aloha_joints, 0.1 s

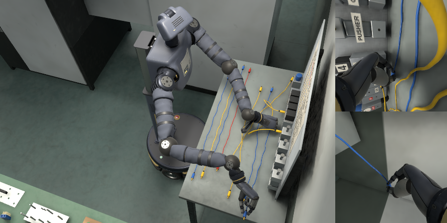R joints 58 67 -46 73 26 -59 -9, 612 -688 246, 0 -80 -60, 100 0 0, 2, tips 15 36 124, 16 60 126, 6 45 65, -10 43 57, -22 42 52. L joints 60 -15 -85 43 3 -74 35, 658 -51 14, 28 65 -70, -92 40 0, 2, tips 15 -35 124, 16 -60 125, 7 -45 63, -10 -43 56, -22 -42 51. Torso joints 743. Base. Camera 582 -1163 1689, -27 50 -82, 94 34 -11
[1.047, -0.254, -1.475, 0.749, 0.053, -1.295, 0.611, 0.02, 0.015, -0.035, 0.124, 0.016, -0.060, 0.125, 0.007, -0.045, 0.063, -0.010, -0.043, 0.056, -0.022, -0.042, 0.051, 1.014, 1.163, -0.806, 1.270, 0.447, -1.026, -0.153, 0.02, 0.015, 0.036, 0.124, 0.016, 0.060, 0.126, 0.006, 0.045, 0.065, -0.010, 0.043, 0.057, -0.022, 0.042, 0.052, 0.743, 0.000, 0.000, 0.000]

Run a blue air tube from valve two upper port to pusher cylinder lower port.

[1.048, -0.254, -1.474, 0.750, 0.054, -1.297, 0.609, 0.00, 0.016, -0.040, 0.123, 0.017, -0.055, 0.124, 0.007, -0.045, 0.064, -0.010, -0.043, 0.056, -0.021, -0.041, 0.051, 1.012, 1.161, -0.806, 1.272, 0.445, -1.028, -0.150, 0.00, 0.016, 0.043, 0.122, 0.017, 0.052, 0.123, 0.006, 0.045, 0.065, -0.010, 0.043, 0.057, -0.022, 0.041, 0.052, 0.743, 0.000, 0.000, 0.000]
